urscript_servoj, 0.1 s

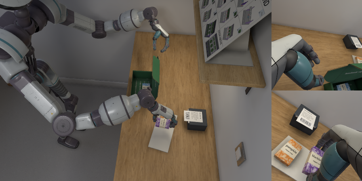R joints 67 24 -50 75 29 -72 34, 890 -130 960, 0 -6 -100, 100 4 0, 79, tips 22 8 153, 30 106 155, 6 107 155. L joints 39 34 5 92 63 -85 39, 738 368 1062, -3 -75 -66, -94 -21 28, 36, tips 21 -30 153, 30 -86 155, 6 -86 154. Torso joints 547. Base. Camera 916 -831 2220, -16 56 -81, 96 28 0
servoj([1.1645, 0.4122, -0.8811, 1.3062, 0.5096, -1.2507, 0.5983]) # right
rq_move(86) # right
set_thumb([0.022, 0.008, 0.153]) # right
set_index([0.030, 0.106, 0.155]) # right
set_middle([0.006, 0.107, 0.155]) # right
servoj([0.6839, 0.5890, 0.0821, 1.5979, 1.0931, -1.4910, 0.6852]) # left
rq_move(178) # left
set_thumb([0.021, -0.030, 0.153]) # left
set_index([0.030, -0.086, 0.155]) # left
set_middle([0.006, -0.086, 0.154]) # left
set_torso([0.547])
set_base([0.000, 0.000, 0.0000])

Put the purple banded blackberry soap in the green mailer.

servoj([1.1703, 0.4684, -0.8893, 1.3725, 0.6392, -1.2243, 0.4483]) # right
rq_move(117) # right
set_thumb([0.023, 0.026, 0.153]) # right
set_index([0.029, 0.094, 0.154]) # right
set_middle([0.006, 0.100, 0.154]) # right
servoj([0.6819, 0.5888, 0.0818, 1.5973, 1.0925, -1.4904, 0.6845]) # left
set_thumb([0.021, -0.029, 0.153]) # left
set_middle([0.006, -0.086, 0.155]) # left
